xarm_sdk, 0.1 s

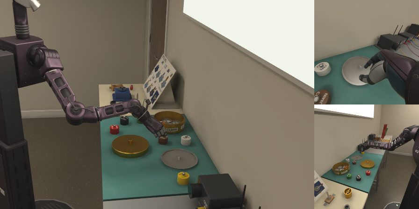R 362 -648 124, 51 -8 -85, -10 -99 3, 12, tips 13 22 104, 13 56 105, 5 36 62, -8 34 55, -18 33 50. Base. Camera -744 -1514 883, 71 58 -40, 65 -76 5
arm.set_servo_cartesian([361.6, -648.0, 123.9, 178.2, -31.2, -4.9])
arm.set_gripper_position(125)
arm.move_thumb(12.6, 22.0, 104.5)
arm.move_index(13.1, 56.4, 105.5)
arm.move_middle(5.5, 36.4, 61.9)
arm.move_ring(-8.2, 34.1, 55.1)
arm.move_little(-17.8, 32.8, 50.1)
base.move(0.0, 0.0, 0.0)

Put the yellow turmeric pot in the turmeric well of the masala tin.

arm.set_servo_cartesian([316.6, -686.2, 126.5, 178.3, -33.8, -8.5])
arm.set_gripper_position(127)
arm.move_thumb(13.0, 22.1, 104.5)
arm.move_index(13.0, 56.3, 105.4)
arm.move_middle(5.4, 36.6, 61.4)
arm.move_ring(-8.2, 34.3, 54.7)
arm.move_little(-18.1, 33.3, 49.4)
base.move(-0.1, 0.1, 0.0)
